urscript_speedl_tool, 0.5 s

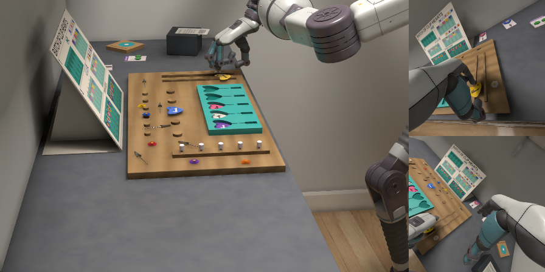R -13 413 2168, 0 100 0, -88 0 -47, 119, tips 21 -14 152, 30 130 154, 6 130 155. L 72 653 2035, -2 100 -1, 90 2 43, 29, tips 24 -23 133, 25 -92 135, 8 -54 93. Camera 696, 0 40 92, 100 0 0

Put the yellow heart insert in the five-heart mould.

speedl(in_tool([0.000, 0.000, 0.000, 0.00, 0.00, 0.00]), a=5) # right
rq_move(0) # right
set_thumb([0.000, 0.000, 0.000]) # right
set_index([0.000, 0.000, 0.000]) # right
set_middle([0.000, 0.000, 0.000]) # right
speedl(in_tool([-0.019, -0.026, -0.002, 0.14, 0.00, 0.00]), a=5) # left
rq_move(192) # left
set_thumb([0.000, 0.000, 0.000]) # left
set_index([0.000, 0.000, 0.000]) # left
set_middle([0.000, 0.000, 0.000]) # left
